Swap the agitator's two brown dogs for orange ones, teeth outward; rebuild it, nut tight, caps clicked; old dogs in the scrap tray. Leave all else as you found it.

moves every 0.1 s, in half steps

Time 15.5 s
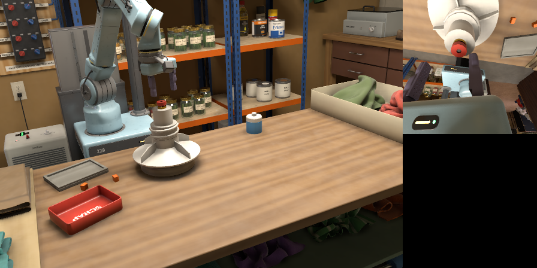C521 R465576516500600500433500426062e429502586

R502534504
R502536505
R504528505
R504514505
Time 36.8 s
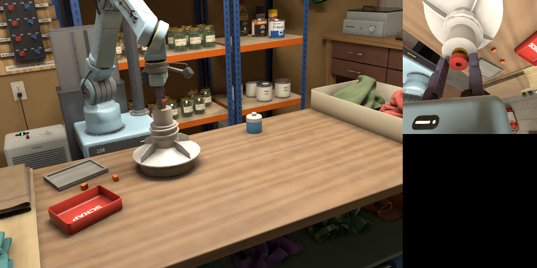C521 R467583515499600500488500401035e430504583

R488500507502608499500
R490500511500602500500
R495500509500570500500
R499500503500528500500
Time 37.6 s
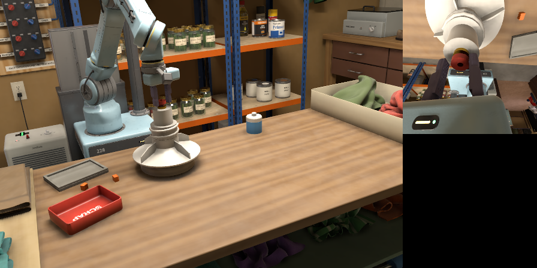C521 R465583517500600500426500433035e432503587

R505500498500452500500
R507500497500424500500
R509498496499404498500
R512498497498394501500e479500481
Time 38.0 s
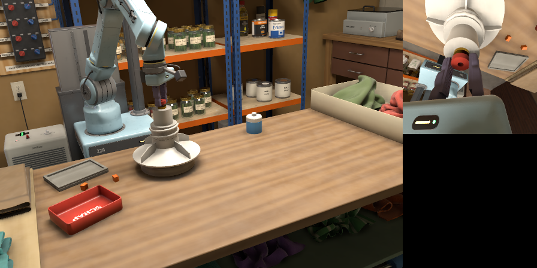C521 R467583516500600500470500404027e430503584

R511498500498392501500
R512498503498390501500
R511498506498392501500
R510498507497388499500
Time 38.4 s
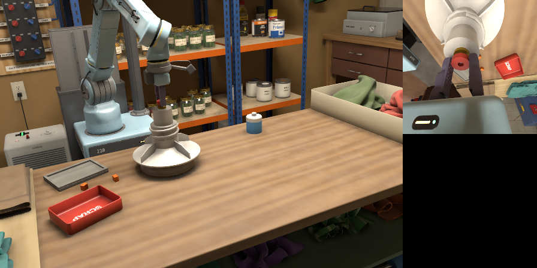C521 R470583517499600500550501414027e426504581

R507498510497390499500
R505498511498392501500
R503498512498392501500
R501498513500390500500
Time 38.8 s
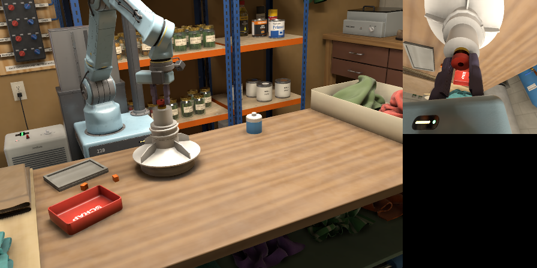C521 R471583519500600500598500480027e423503579

R497498514500392500500
R495498513498392501500
R492498512500396500500
R491498510500396500500
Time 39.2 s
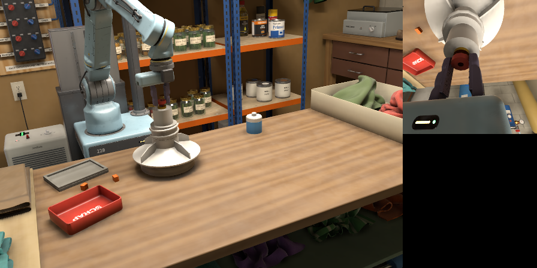C521 R471583521500600500582500557027e419502578

R489500509500396500500
R487500506500396500500
R486500504500396500500
R486500502500394500500
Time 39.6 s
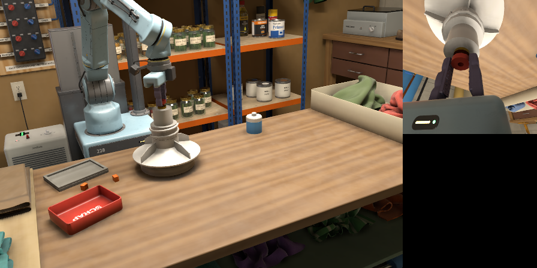C521 R469583523500600500517500599027e414502577

R487500499498394501500
R488500497498396501500
R489500494500398500500e475504483
R490500491500396500500e474506481
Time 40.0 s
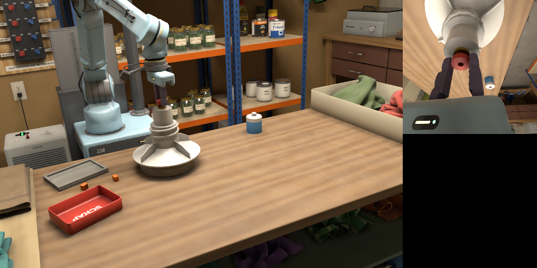C521 R466582522500600501441500581027e409502574

R492500491500392500500e478506479
R494500492500414500500e482506484
R496500495500454500500
hold
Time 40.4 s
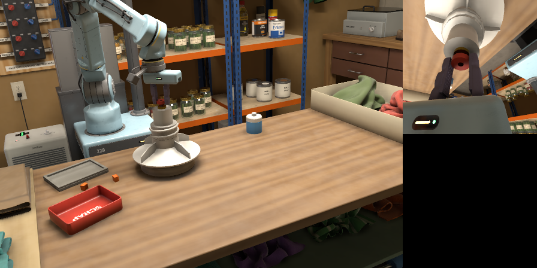C521 R465582521500600501405500532027e406504571

hold
R500500500500500500510
R500500500500502500508
hold
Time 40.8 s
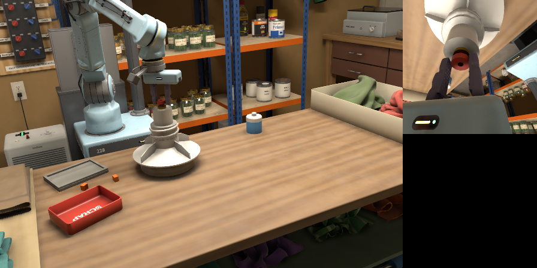C521 R465582521500600501405500532035e406504571

R500500500
R500500500500502500500
R500500504500534500500
R500502511500576500500
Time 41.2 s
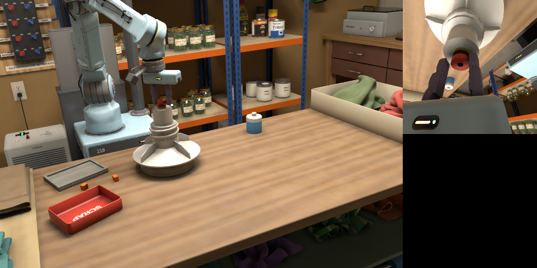C521 R465582521500600501409500542035e406503571

R504500514500598500500
R509500511500602500500
R512500508500602500500
R513500505500600500500
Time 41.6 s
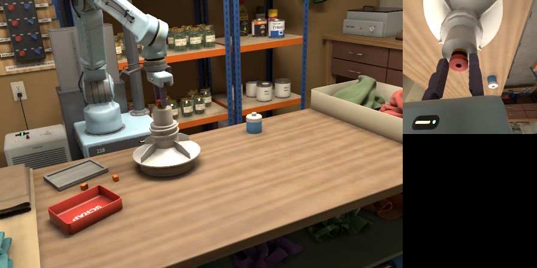C521 R466583523500600501463499593035e410502576

R514498503500600500500
R515500500500604500500
R514500496500602500500
R512500493500606500500
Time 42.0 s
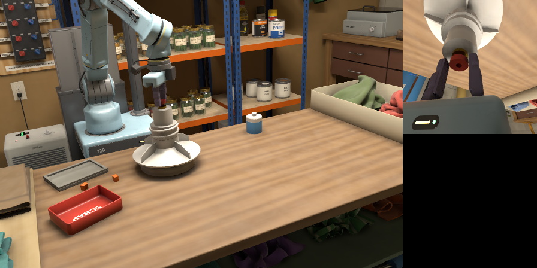C521 R469582523500600500539500592035e415502578

R512500493500604500500
R510500489500606500500
R510500487500606500500
R504500485502608499500
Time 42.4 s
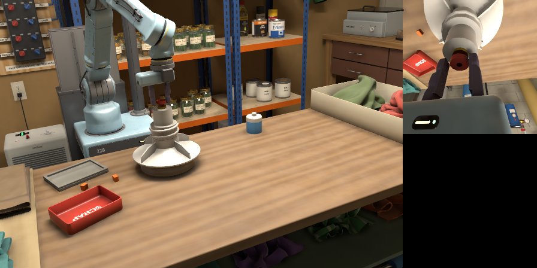C521 R472583521500600500593500535035e420502579

R503500486502608499500
R498500486500606500500
R496500486500608500500
R492500486502608499500
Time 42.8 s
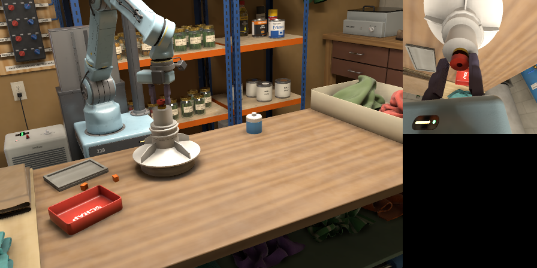C521 R471582518500600500590500456035e425503580

R490500487502608499500
R489500490500608500500
R487500495500608500500
R486500497502606499500
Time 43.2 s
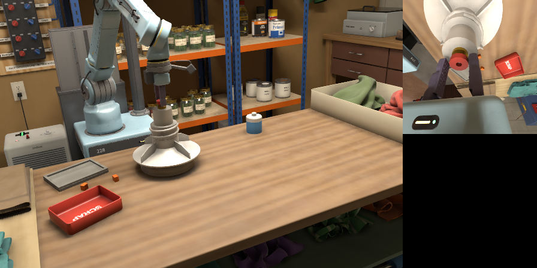C521 R469583516500600500530500404035e428504582

R484500498502608499500
R486500502500606500500
R487500506500608500500
R490500511500606500500
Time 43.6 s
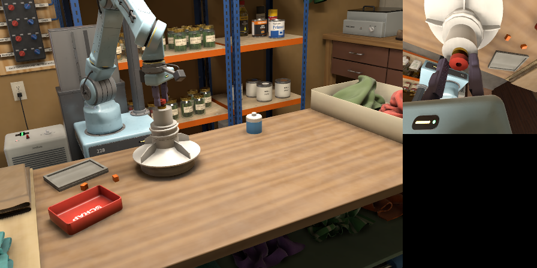C521 R466582516500600500450500414035e431504585

R493500510500584500500
R498500505500544500500
hold
hold
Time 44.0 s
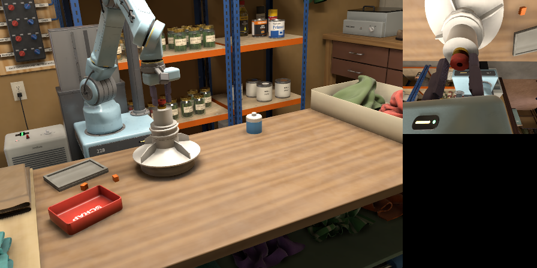C521 R465583517500600500420500440035e433503588

hold
R503500501500494500480
R503500501500482500500
R505500496500452500500
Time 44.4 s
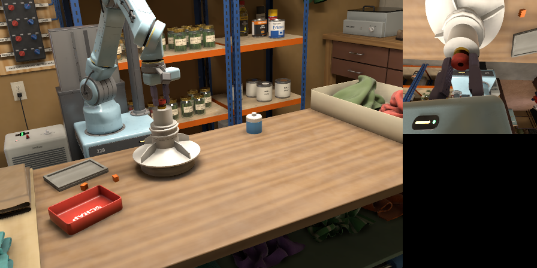C521 R465583517500600500424500435027e432503587

R506498493500422500500
R508498494500404500500e480500480
R511498495500396500500e480500478
R512498497500392500500
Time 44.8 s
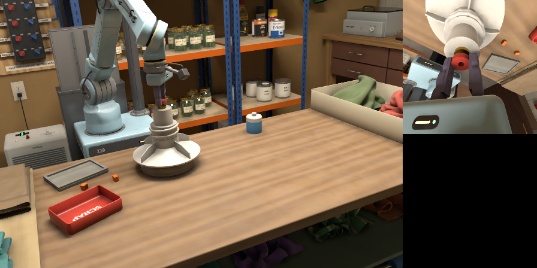C521 R467583516500600500483500401025e429503583

R513498499498390501500
R512498503498392501500
R511498506500392500500
R510498507499392498500
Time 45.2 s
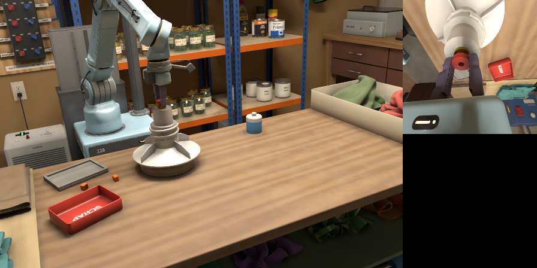C521 R470583517500600500561501421025e426503581

R508498509497390499500
R505498511498390501500
R504498514498390501500
R499498513499390498500
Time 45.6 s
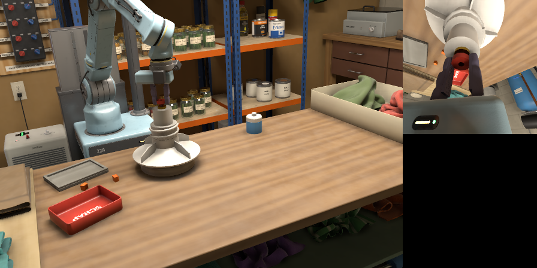C521 R471582519500600500600500493025e422503579

R497498514500390500500
R495498513500392500500
R492498512500398500500
R490498511498394501500
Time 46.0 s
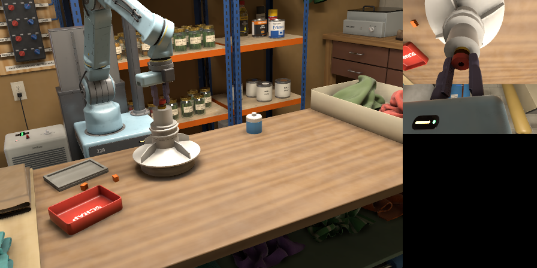C521 R470582521500600500573500568025e418502578

R489498509500394500500
R487498506500396500500
R486500504498396501500
R486500502498396501500
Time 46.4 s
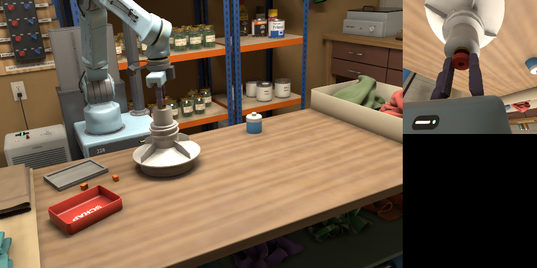C521 R468582523500600500502500600025e414502577

R487500499500396500500
R488498497500396500500e473504483
R489498494498400501500
R489496494500398500500
